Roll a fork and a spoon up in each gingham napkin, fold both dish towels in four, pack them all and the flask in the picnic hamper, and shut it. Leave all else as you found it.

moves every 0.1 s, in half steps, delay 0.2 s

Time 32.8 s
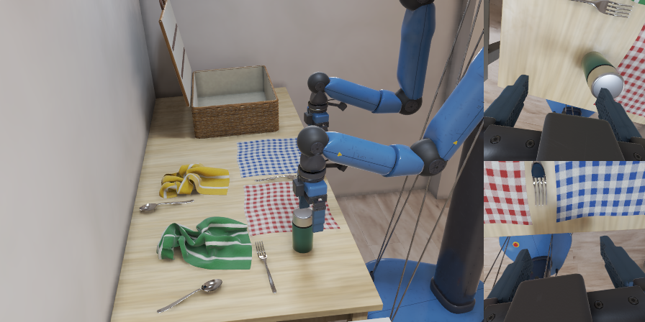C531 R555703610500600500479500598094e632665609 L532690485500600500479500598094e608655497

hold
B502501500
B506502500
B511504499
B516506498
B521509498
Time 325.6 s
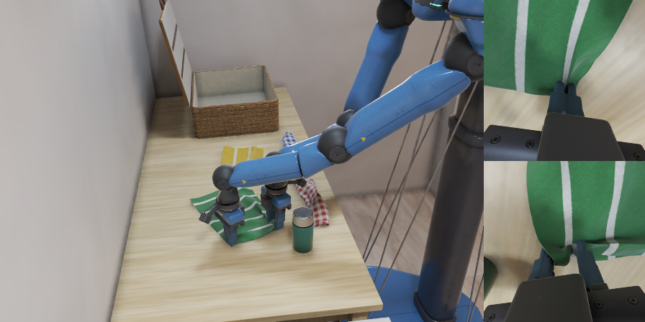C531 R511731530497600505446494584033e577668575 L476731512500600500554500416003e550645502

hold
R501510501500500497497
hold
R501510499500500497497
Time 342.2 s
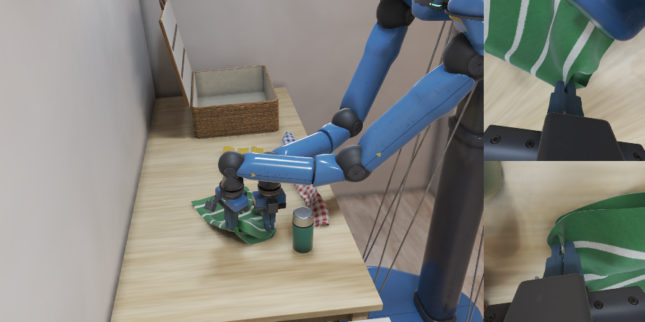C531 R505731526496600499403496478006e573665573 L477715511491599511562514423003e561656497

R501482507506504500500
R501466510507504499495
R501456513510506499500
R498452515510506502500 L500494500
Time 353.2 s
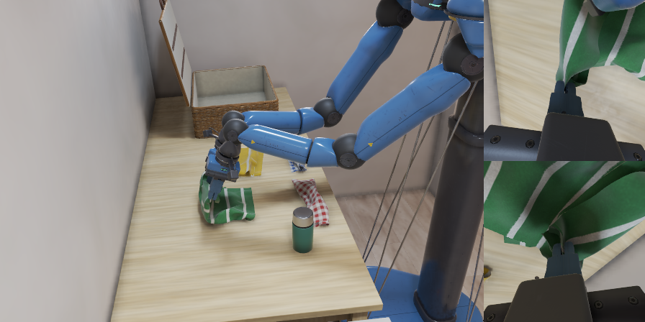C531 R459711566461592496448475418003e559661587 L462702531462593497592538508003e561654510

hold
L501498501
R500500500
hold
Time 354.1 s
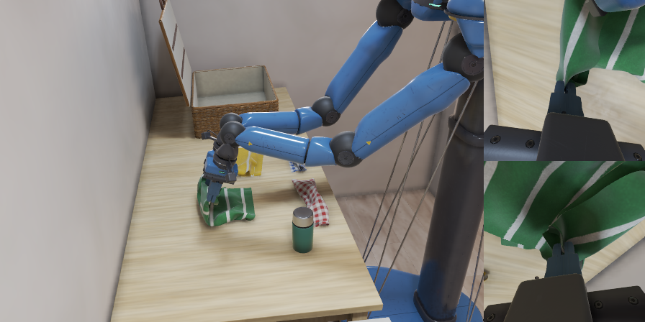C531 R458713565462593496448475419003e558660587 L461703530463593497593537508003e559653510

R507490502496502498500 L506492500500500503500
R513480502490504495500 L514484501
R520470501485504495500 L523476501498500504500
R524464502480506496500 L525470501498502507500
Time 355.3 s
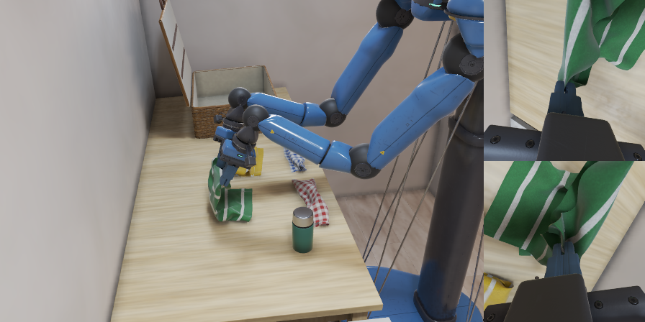C531 R470696567468589469437455436003e564665593 L473689531453588496588547508003e571662509

R524468502479506492500 L527472503498500507500
R524468502481506491500 L527472503500500506500
R524466502481504491500 L525474501500500506500
R525468501479504489500 L525474501500500506500
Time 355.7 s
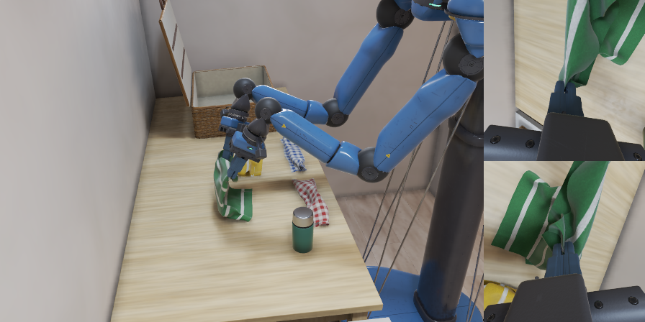C531 R476688567471585455431449449003e567667597 L480682532448585496585552507003e578666508

R525470504481504488500 L527474503500500506500
R524468502481504488500 L527474503498500507500
R524468502479504489500 L525474501498500507500
R524470502481504491500 L525474501500500506500
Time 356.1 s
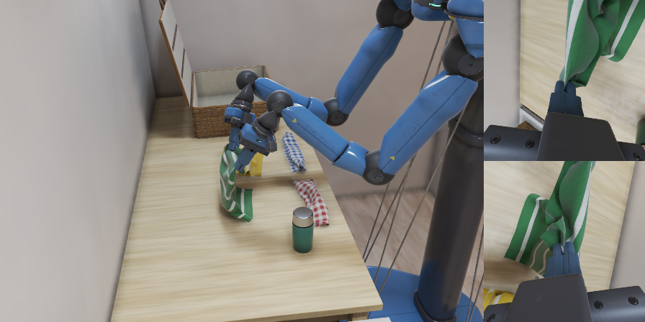C531 R480681568475580445426448457003e568667599 L485677532445583496583555507003e581667508

R525470504481504491500 L528474501500500506500
R525470501479504489500 L528476501500500506500
R524470502479504489500 L527476503500500506500
R525470504479504489500 L527476503498500507500
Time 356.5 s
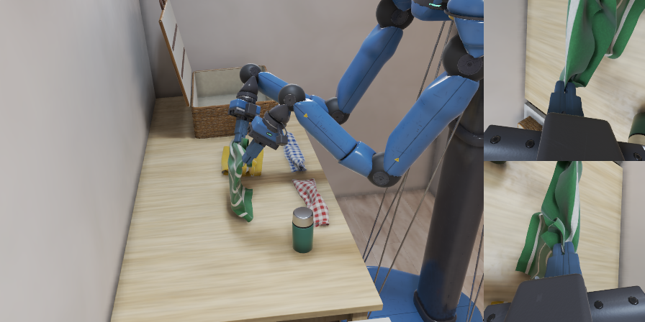C531 R486675568479572434421448468003e569668602 L491671533441580495580560507003e585669508

R525472504481504488500 L527476503498500507500
R527472503481502488500 L528476501500500506500
R528472501481502488500 L528476501500500506500
R528474501481502488500 L527478500500500506500
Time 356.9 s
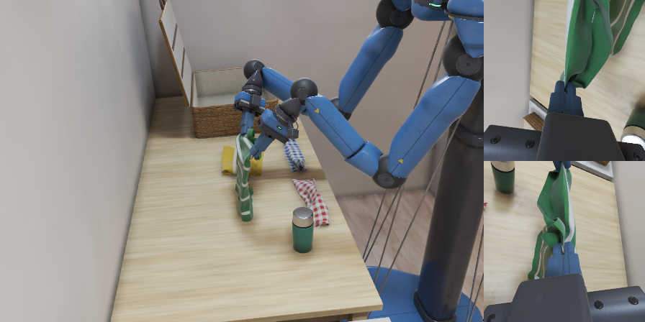C531 R491668569483563424416451478003e571669604 L497666533437577495577564506003e589671508

R527474503482502487500 L528478501500500506500
R527474503482502487500 L527478503498500504500
R527476503484502488500 L525480501498498504500
R524480502485500489500 L524482502500498506500
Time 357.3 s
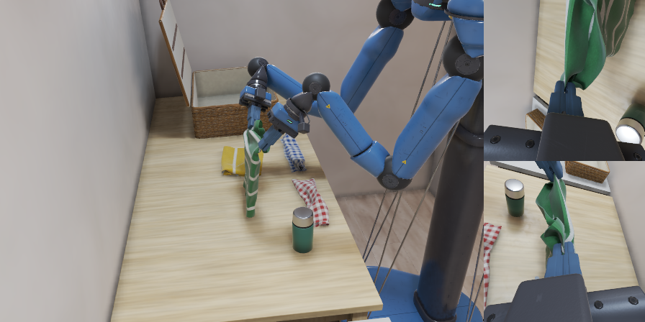C531 R497662569487554416411457486003e573670606 L503661534433574495574567506003e592672507

R518484502488500492500 L518486502
R514488501489500494500 L514488501500500503500
R507492499
hold
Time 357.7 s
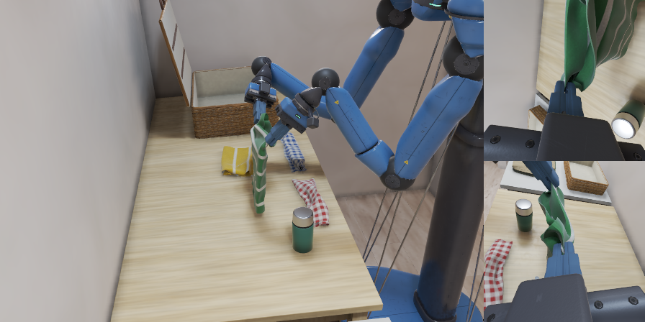C531 R502658570490545411408462491003e576671607 L508657534431572494572569506003e594673508

hold
hold
R500500500
hold
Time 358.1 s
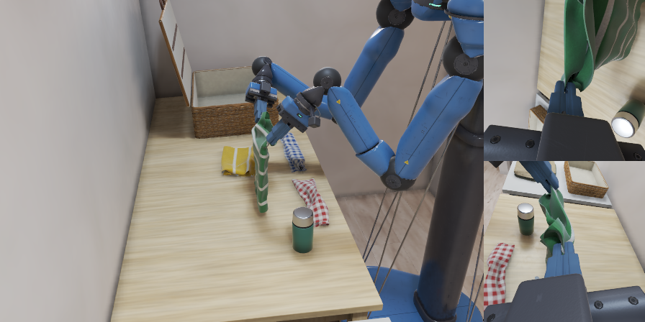C531 R503658570491544411408463491003e576671607 L508657534431572494572570506003e595673508

R500500500500502500500
hold
hold
hold
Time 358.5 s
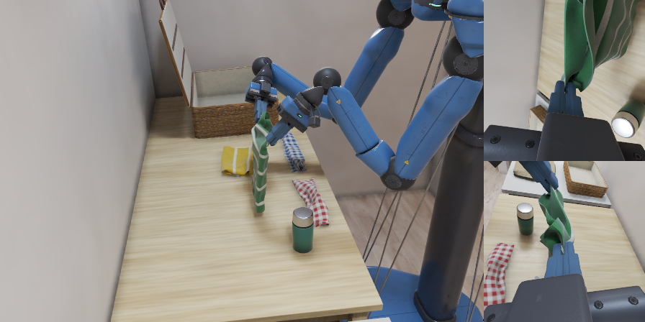C531 R503658570490544411408463492003e576671607 L508657534431572494572570506003e595673508

hold
hold
hold
hold
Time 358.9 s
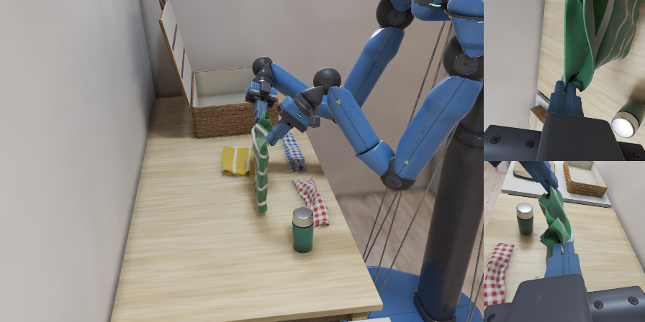C531 R503658570490544411408463492003e577671607 L508657534431572494572570506003e595673508

hold
hold
hold
hold
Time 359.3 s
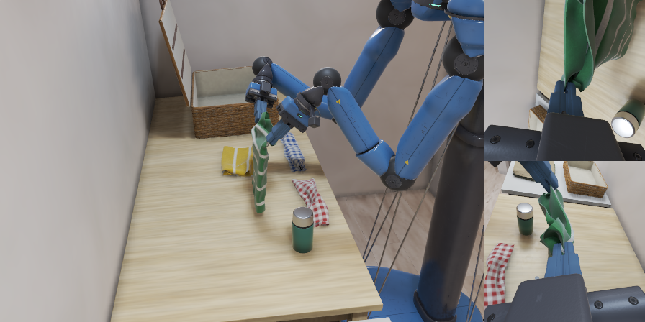C531 R503658570490544411408463492003e577671607 L508657534431572494572570506003e595673508

hold
hold
hold
R492506500 L492508500500500497500
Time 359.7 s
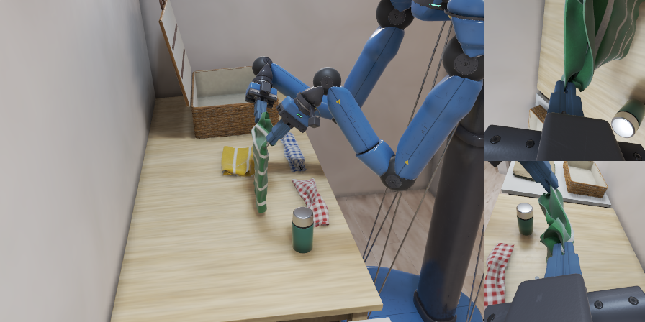C531 R503658570490544411408463492003e577671607 L508657534431572494572570506003e595673508

R480516499 L477516499500500494500
R469524499 L466524499500500494500
R460530498501502499500 L459528497500500492500
R456530497 L456530497500500492500
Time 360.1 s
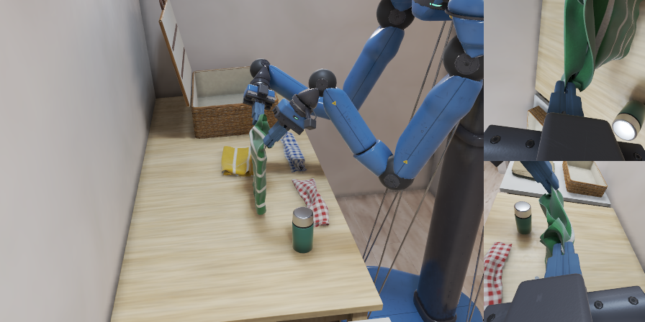C531 R500660569490544410408463492003e576671607 L505659534433574494573568506003e593672508

R455530495501502501500 L455530495500500492500
R455530495503502503500 L458530495500500492500
R458532495504502502500 L458530495500500492500
R459532497504504502500 L459532497502502490500
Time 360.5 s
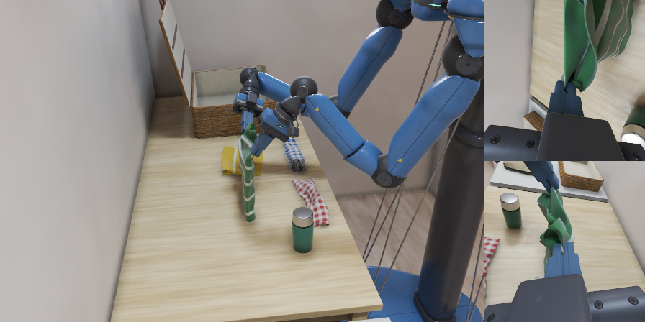C531 R490667569490544411408463492003e571669607 L495666533438578494578562507003e588671508

R460532498 L458532495502500490500
R460532498504502502500 L459534497500500492500
R462534497504502502500 L459534497500500492500
R465534497504502502500 L462536497502500490500
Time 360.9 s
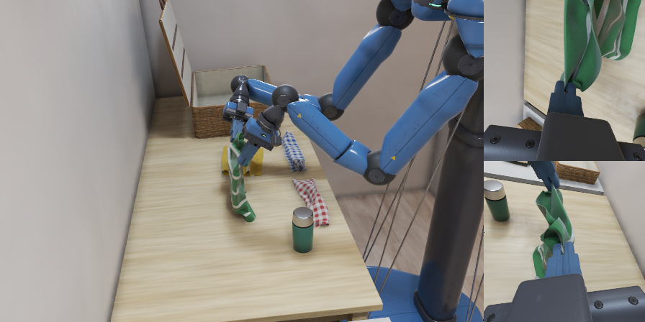C531 R481675568488546412408462492003e565666607 L485674532444583495582556507003e582668508

R465536497504502502500 L463536496502500490500
R465536497506504503500 L463536496500500492500
R468536497507504505500 L465538497502500493500
R469538499507502505500 L468538497502500493500
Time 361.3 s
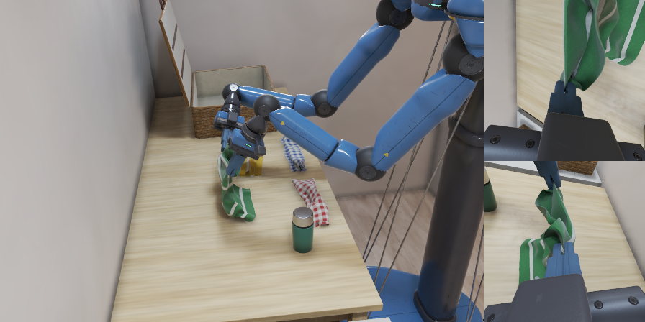C531 R473683567487549414408461492003e560662607 L477682531450587495586550507003e575664509

R469540499507502505500 L468540497500500492500
R470540497507502505500 L468542497500500492500
R473540497507502505500 L469542496502500490500
R475538499507502505500 L472540496502500493500
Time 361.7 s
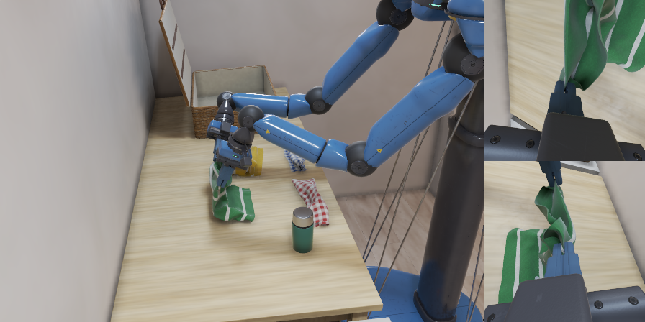C531 R465693567484553417410458491003e554658606 L468692531457590496590543508003e567659509

R477534499504502504500 L476534498500500494500
R485528498504502504500 L483528499500500494500
R489520500504502502500 L489520500502500496500
L494510500
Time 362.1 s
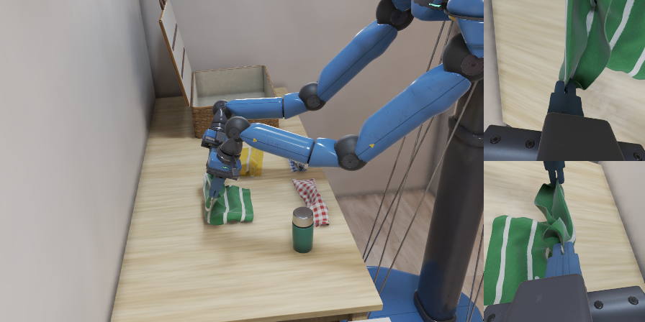C531 R460700566482555418411456491003e550655606 L463700530462592496592539508003e562655509

L499502499
hold
hold
R500500500
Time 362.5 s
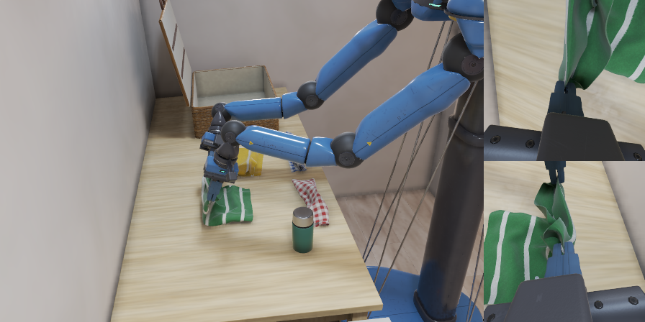C531 R459702566481556419411456490003e548654606 L462702530463593497592537508003e560653509

R500500500501500501500
R506500500507498502500 L507500502500500497500
R514502501514496503500 L514502503500500494500
R521506502521492505500 L520504504500500492500
R525508504528490507500 L525506504500500489500
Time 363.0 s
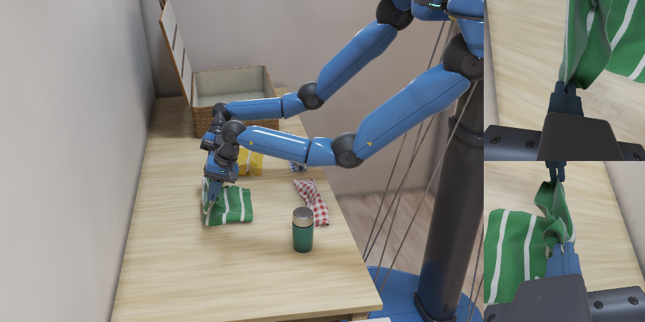C531 R459702566481558420411455489003e549654605 L462702530464593497593537508003e560654509

R524508505529488508500 L528506504500500489500
R524508502529488505500 L528508504500500489500
R522510504529490505500 L525510504500500489500
R522510504528488507500 L525510504500500489500
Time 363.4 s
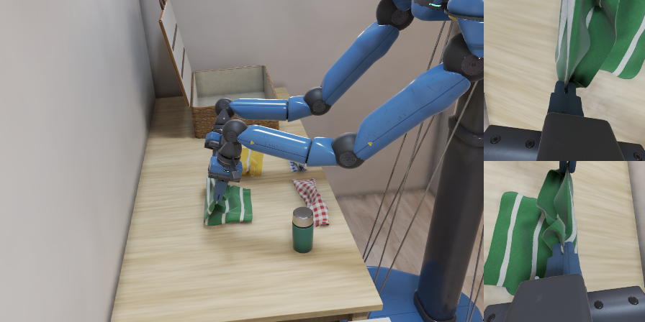C531 R464704567483571432415454474003e554659602 L467704531471596497595530508003e561654510

R524510505527484505500 L525512504502500490500
R522510507527482505500 L524512505502500490500
R522512504527480503500 L522512504502500490500
R522514504524478500500 L521512505500500492500
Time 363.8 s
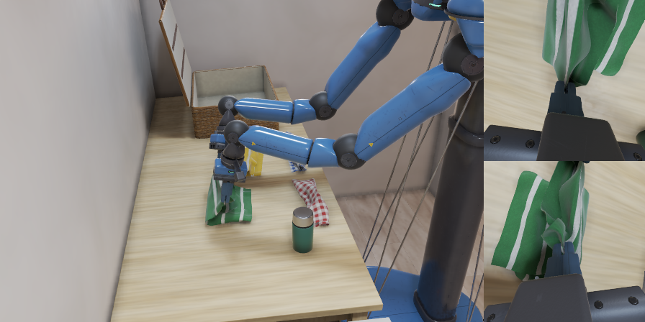C531 R469706568485583447420458456003e558661599 L473706532478598498597522508003e562655510

R522516504523476501500 L521516505500500492500
R521518505523476501500 L521518505500500492500
R521520505523476501500 L521518505502500493500
R520520506523476501500 L521520505502500493500
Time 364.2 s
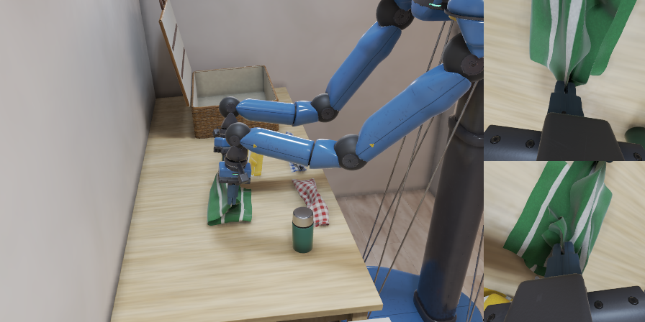C531 R474709569491592461430467437003e559662596 L478709533485599499598515509003e563655510

R520522504523476501500 L520522504500500492500
R518522505523478501500 L518522505500500492500
R515522505521480499500 L515520505500500494500
R513520505520482501500 L515520505500500494500
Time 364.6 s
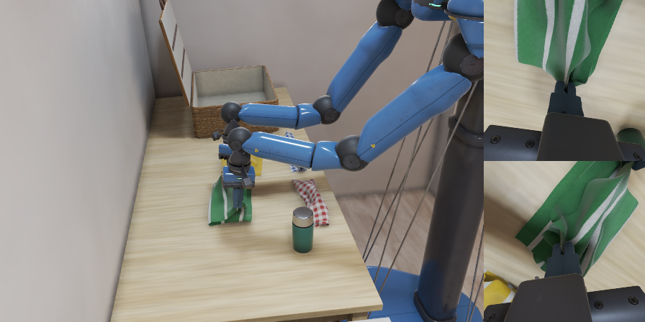C531 R479714570497598479445481419003e560663592 L483714534492600499599508509003e563656510

R511516503515484502500 L514516503500500494500
R508512503510488502500 L508510503
R504506502506494500500 L504506502
hold
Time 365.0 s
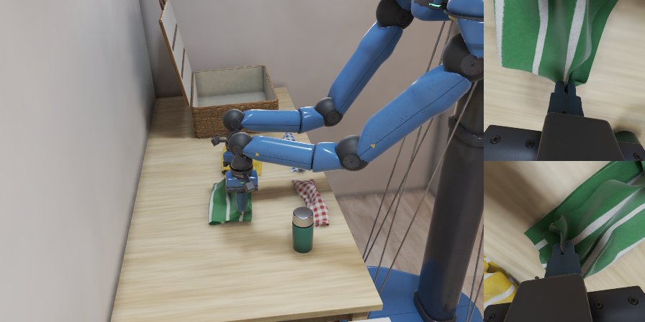C531 R481718571498600491455491411003e561663591 L485718535496600499600504509003e564656510

hold
hold
hold
R503500500500496500500 L503500500500500497500
R504504502503492500500 L506502500
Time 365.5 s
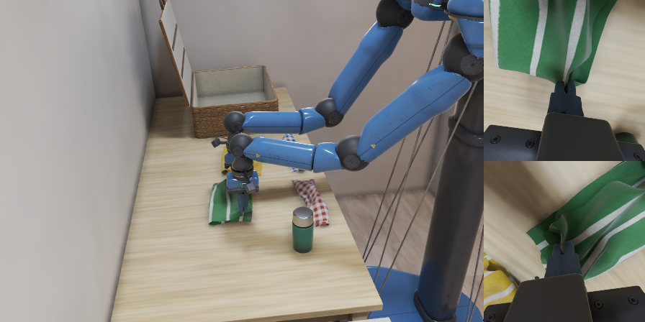C531 R482719571498600493458493410003e562663590 L486719535496600499600504509003e564656510

R506508503504490499500 L506508500500500497500
R506510503506488497500 L507512502502500496500
R504512504507488499500 L507514502502500496500
R504516504507486499500 L507516502
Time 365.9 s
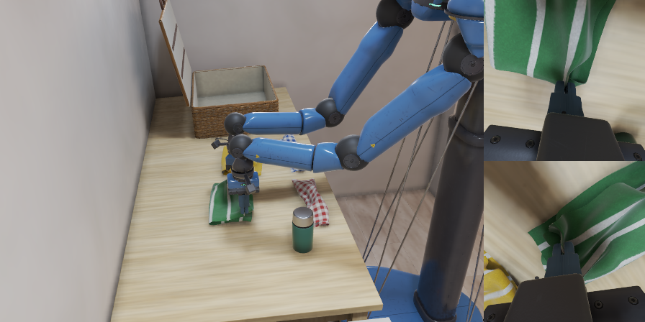C531 R483721572499600495463495407003e562663590 L487721535498600500600502509003e564656510

R504520504504486499500 L506520503500500497500
R503520503503486500500 L504522504
R501518504501490501500 L503518503
R501516501500492500500 L501514501
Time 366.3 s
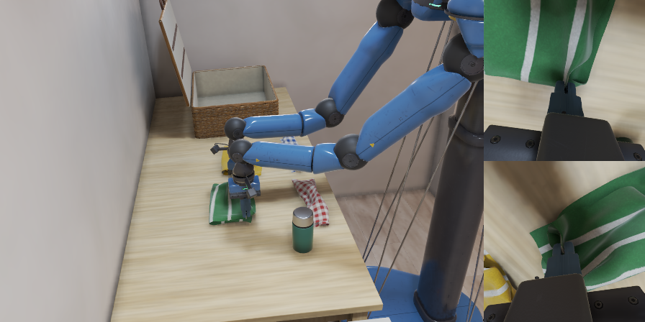C531 R483724573500600499473500404003e561663589 L488725536501600500600499509003e563656511

hold
R500500500
hold
hold
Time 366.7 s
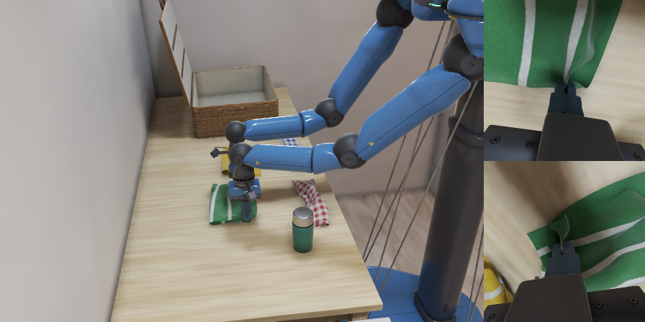C531 R484727573500600500478500402003e562663589 L488727536501600500600499509003e563655511

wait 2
R500500500500500500540 L500500500500500500535
R500500500500500500540
R500500500500500500540
R500500500500500500540
R500500500500500500536
hold
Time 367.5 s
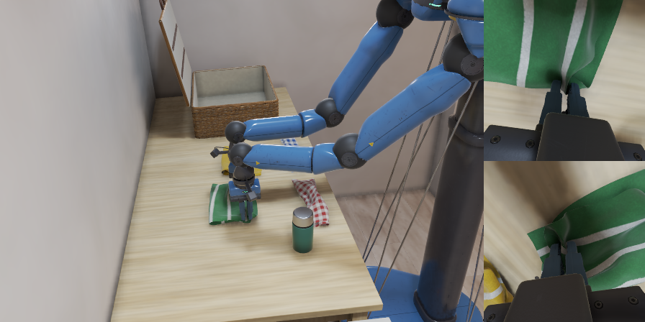C531 R484727573500600500478500403017e562663589 L488727536501600500600499509019e563655511

hold
hold
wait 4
R501468499501508501500 L501472499500500500506
R501442499501516501500 L503448497
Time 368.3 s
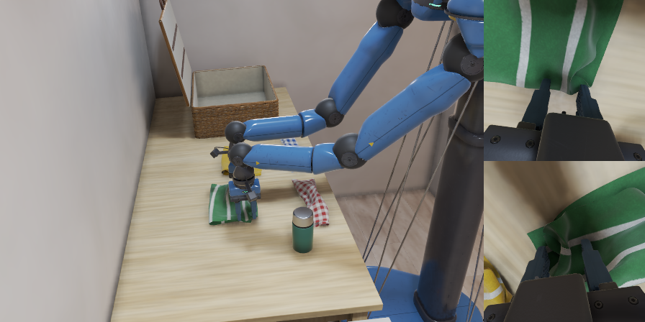C531 R484727573500600500478500403046e561663589 L488727536501600500600499509038e563655511

R501444499500524500500 L502448496
R503458497500532500500 L503460494
R502470496500536500500 L502472493
R500480494500536500500 L500480492
